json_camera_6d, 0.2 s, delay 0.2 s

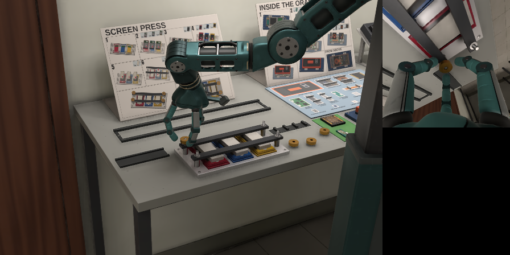R -16 27 1397, -12 94 33, -60 19 -78, 40, tips 0 -28 152, 25 14 152, -25 14 153. Base. Camera 1596, 1 -89 -46
{"arm": {"position": [-0.016, 0.027, 1.397], "rotation": [0.790, 0.288, -0.541, -0.601, 0.193, -0.775], "gripper": 0.040, "thumb": [0.000, -0.028, 0.152], "index": [0.025, 0.014, 0.152], "middle": [-0.025, 0.014, 0.153]}, "base": [0.000, 0.000, 0.000]}

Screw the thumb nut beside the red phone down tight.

{"arm": {"position": [-0.016, 0.028, 1.397], "rotation": [0.979, -0.090, 0.185, 0.203, 0.287, -0.936], "gripper": 0.040, "thumb": [0.000, -0.028, 0.152], "index": [0.025, 0.014, 0.152], "middle": [-0.024, 0.015, 0.153]}, "base": [0.000, 0.000, 0.000]}
